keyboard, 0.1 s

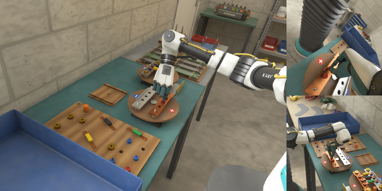R 150 501 736, 0 100 0, -18 0 -98, 0, tips 15 37 124, 17 52 126, 7 43 73, -10 40 64, -21 39 58. Base. Camera 598, 7 56 82, 99 -12 0

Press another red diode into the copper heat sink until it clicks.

> middle 0 0 -1 ring 0 0 -1 little 1 0 -1
